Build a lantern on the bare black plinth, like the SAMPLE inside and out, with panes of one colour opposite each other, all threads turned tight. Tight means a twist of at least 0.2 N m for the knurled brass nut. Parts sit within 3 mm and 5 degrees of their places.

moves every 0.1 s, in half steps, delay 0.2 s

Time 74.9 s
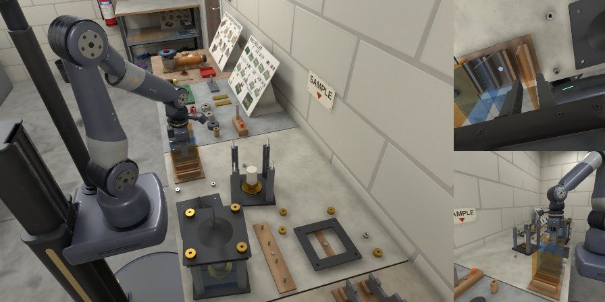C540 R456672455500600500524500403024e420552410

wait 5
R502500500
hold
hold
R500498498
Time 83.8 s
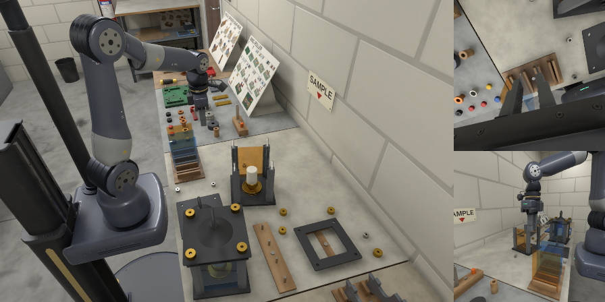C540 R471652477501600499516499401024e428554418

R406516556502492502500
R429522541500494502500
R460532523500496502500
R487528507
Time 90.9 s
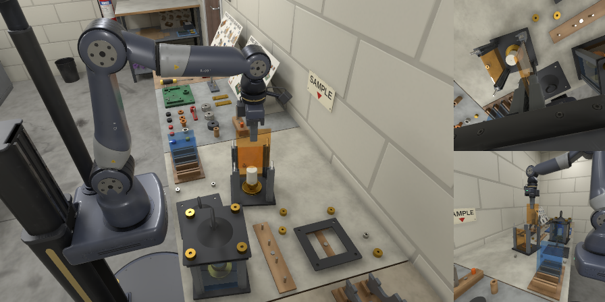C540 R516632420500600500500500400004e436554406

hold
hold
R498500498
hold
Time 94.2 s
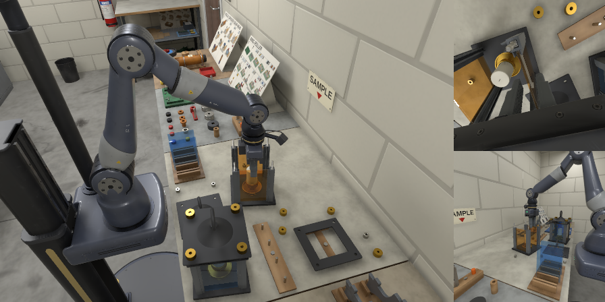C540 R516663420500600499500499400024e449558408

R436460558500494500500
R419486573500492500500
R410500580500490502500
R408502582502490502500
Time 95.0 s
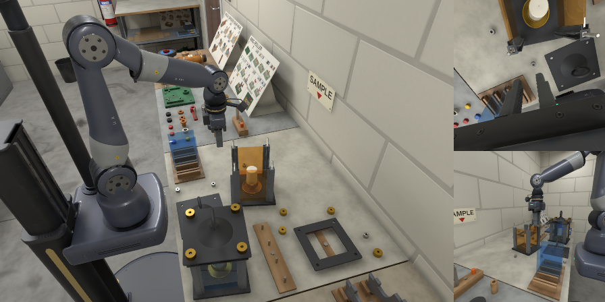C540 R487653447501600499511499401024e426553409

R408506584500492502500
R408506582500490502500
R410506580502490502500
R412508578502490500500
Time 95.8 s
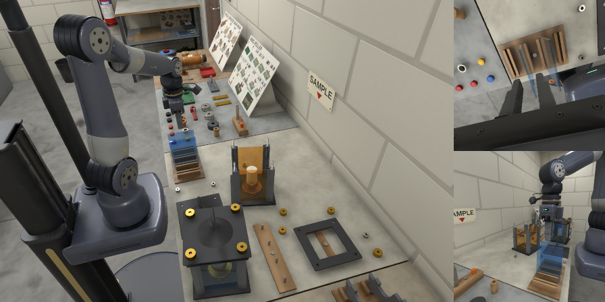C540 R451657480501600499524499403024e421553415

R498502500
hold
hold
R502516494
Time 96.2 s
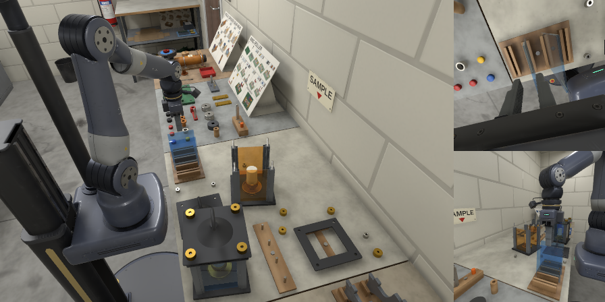C540 R450660481500600499524499403024e422553419

R505534490
R503540490
R502538494
R500534496
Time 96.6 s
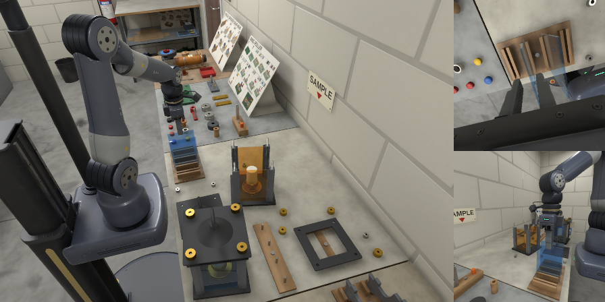C540 R450665480500600499524499403024e423554420

R500530496
R500516498
hold
hold
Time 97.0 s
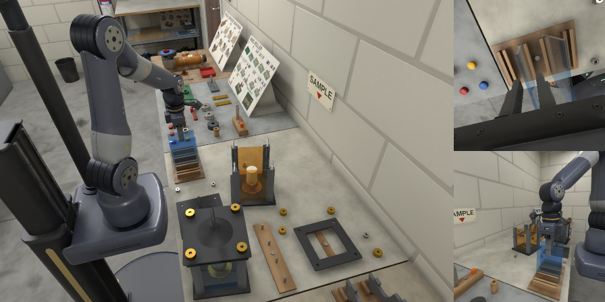C540 R450672479500600499524499403024e425555425

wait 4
R502498496
hold
R500500498
hold
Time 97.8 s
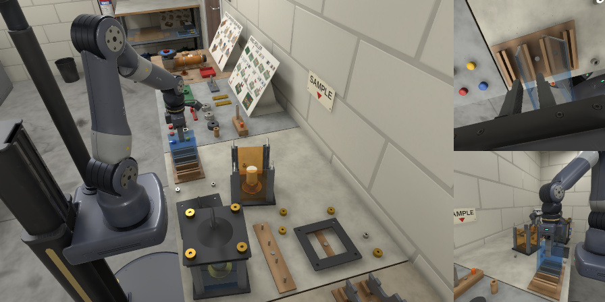C540 R451672479500600499524499403024e425555425

R500500498500500500476
hold
hold
hold
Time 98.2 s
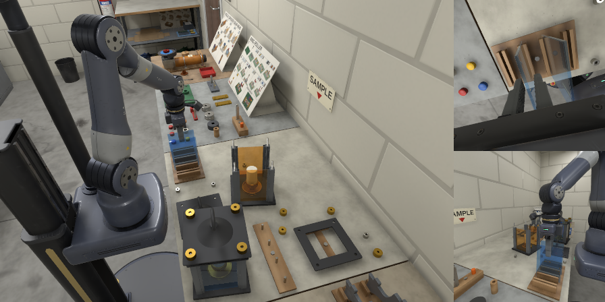C540 R450672479500600499524499403013e425555425

hold
hold
R500494494
R500476494
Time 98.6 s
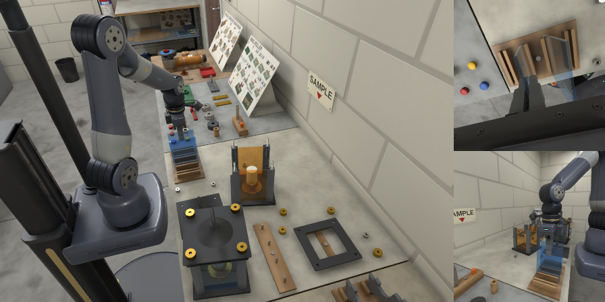C540 R450672480500600500524500403004e425555425

R500452494
R502430494498510498500
R510420495498522498500
R545422493500534500500
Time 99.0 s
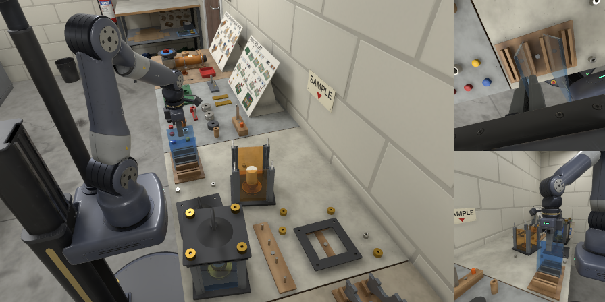C540 R450666479500600500523500403004e424554422

R583430488500546502500
R605440485500552500500
R616448482500552498500
R616454480500552498500
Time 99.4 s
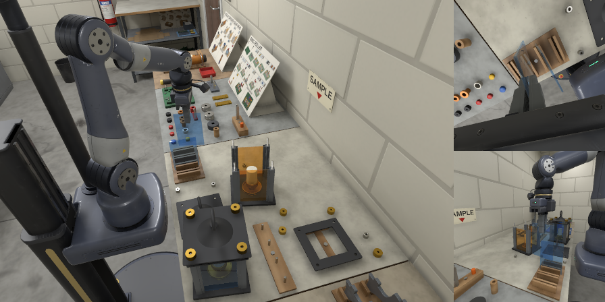C540 R463649477499600500494500400004e422553415

R616454474500554500500
R609454465500552500500
R607450455500554498500
R600450445498554498500
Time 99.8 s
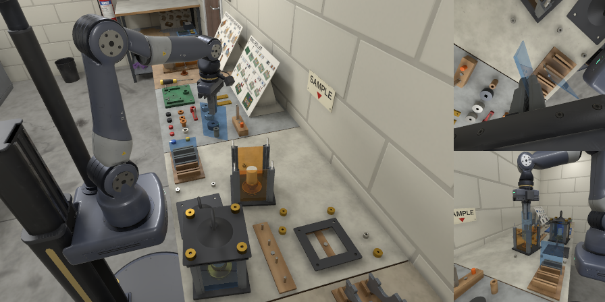C540 R487639473499600500455499410004e429554417

R597450432498554498500
R587452424500552498500
R582452415500552498500
R576454413500552500500
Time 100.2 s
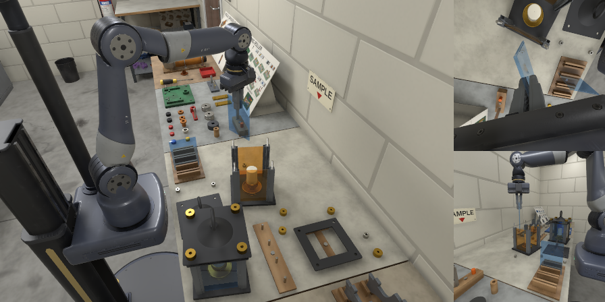C540 R509628460500600499423499436004e438556417

R572462415500552500500
R563498422498556500500
R553534435498558500500
R531550462498544498500
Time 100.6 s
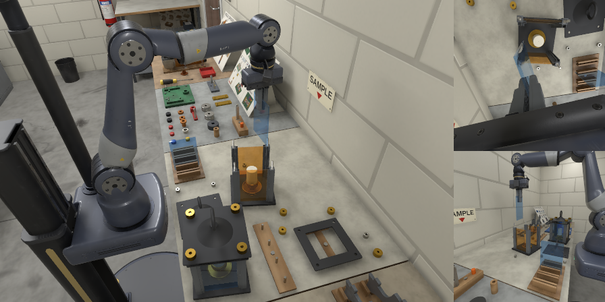C540 R525620442500600500404500471004e446558414

R509544487500524498500
R498526498500510498500
R496508500500504500500
hold
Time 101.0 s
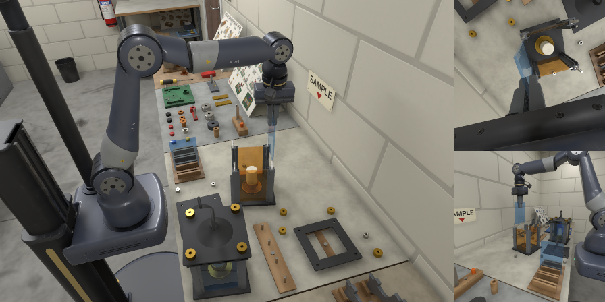C540 R531630435500600500400500499004e451560412

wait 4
R498498500
hold
hold
hold
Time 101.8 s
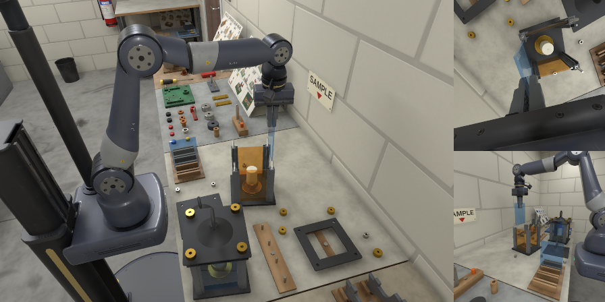C540 R531630435500600499400500500004e451560412

R498510498
R496520498
R498520498
R498514500
R498508500
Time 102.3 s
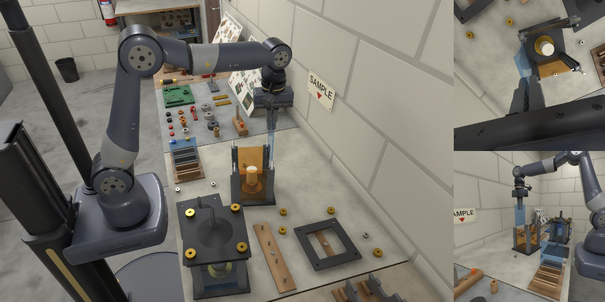C540 R531633435500600499400500500004e452560413

hold
hold
R498518498
R498542498
R498562498
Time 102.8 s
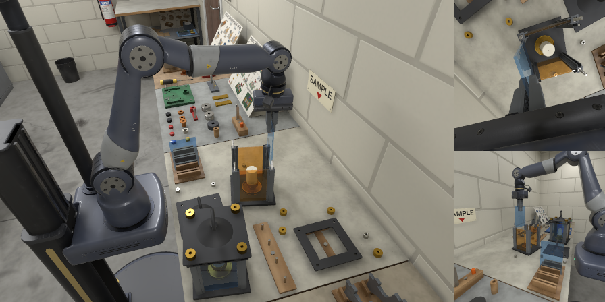C540 R531635435500600499400500500004e452560413

R498572498
R498576498
R498578498
R498574498
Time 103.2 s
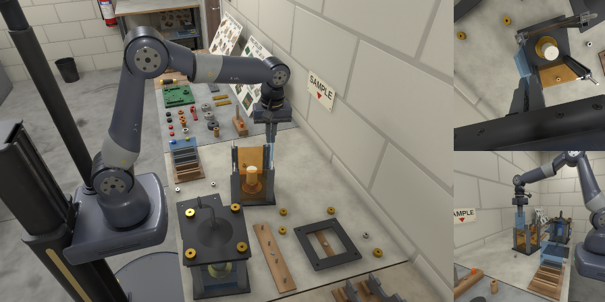C540 R531648435500600499400500500004e455562414

R498572500
R498554500
R498534498
R498520498
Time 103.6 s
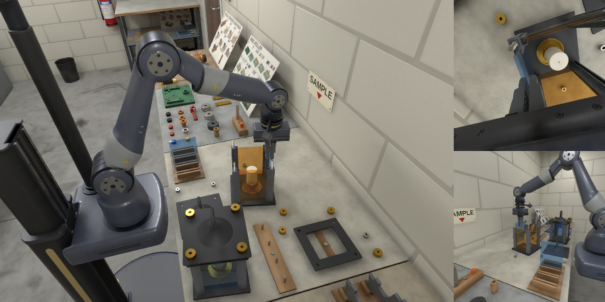C540 R531665435500600499400500500004e461565415

R498514498
hold
hold
R498500500
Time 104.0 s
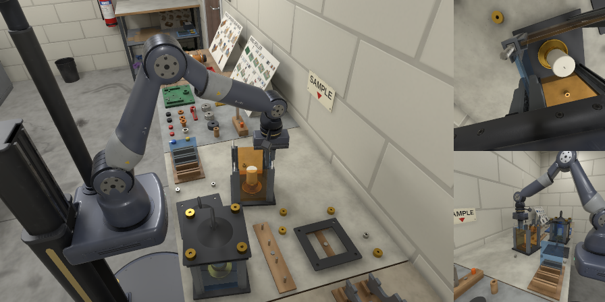C540 R531671435500600499400500500004e463567416

hold
R498500500500500500520
R498500498
hold
hold
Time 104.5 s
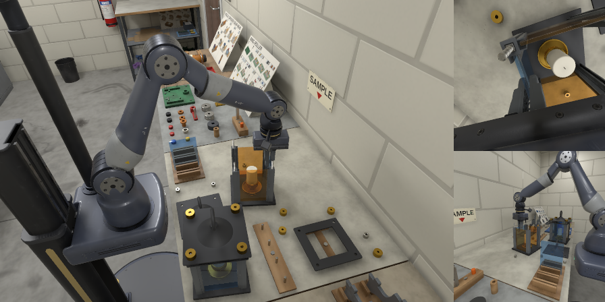C540 R531671435500600500400500500010e463567416

hold
hold
R500496500
R500478500
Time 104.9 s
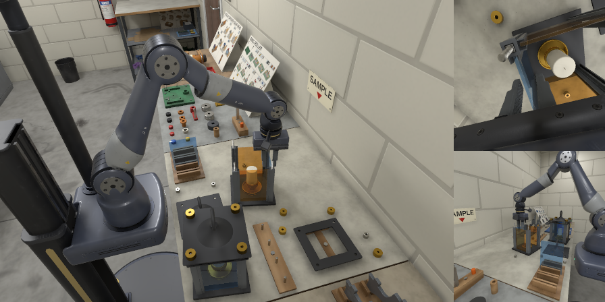C540 R531671435500600500400500500024e464567416

R498456498
R498440498
R490436499500496500500
R452452499500474500500
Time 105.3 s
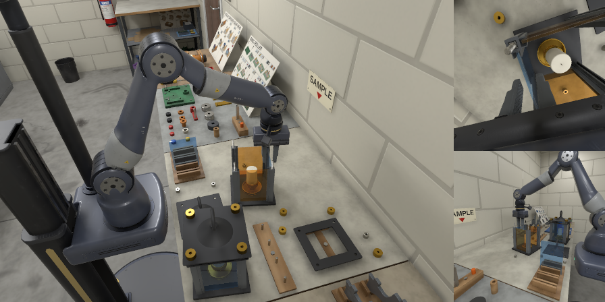C540 R531665435500600500400500500024e462566415

R412472500500450500500
R390486501500438500500
R384494502500436500500
R379496508500432502500
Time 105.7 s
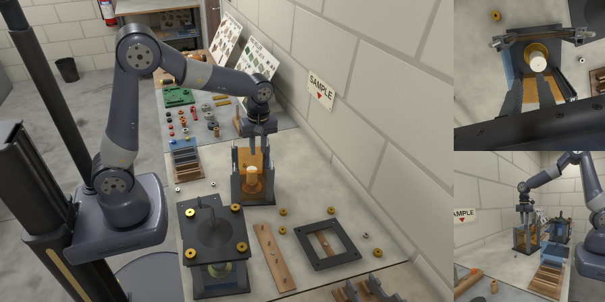C540 R518657435500600499403500475024e450560413

R381496516500430502500
R384496528500428502500
R391498541500430502500
R396498555500430502500
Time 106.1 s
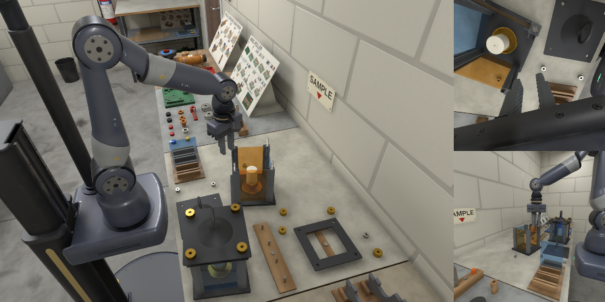C540 R492656438501600499429500430024e430553409

R401498565502430502500
R407496576502430502500
R414498580500434502500
R420500583500436502500
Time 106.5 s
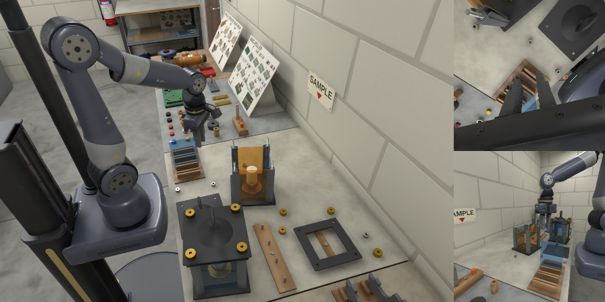C540 R470656451501600499474499403024e418552405

R427504575502440502500
R453518549502462502500
R478530523502484502500
R493522508502494502500
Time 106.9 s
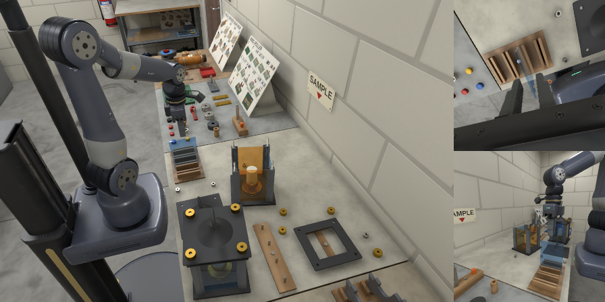C540 R454656467501600499520499402024e417552407

hold
hold
hold
hold
hold
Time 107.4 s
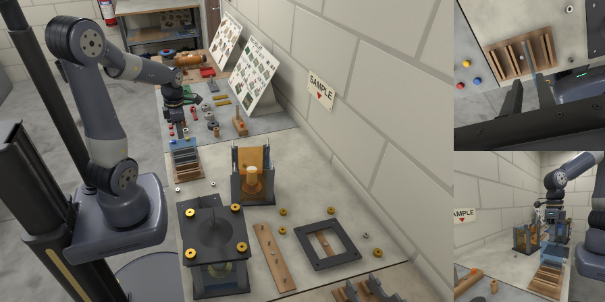C540 R452660469500600500524500403024e419552410

R502500500
hold
R502500498
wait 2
R503516492
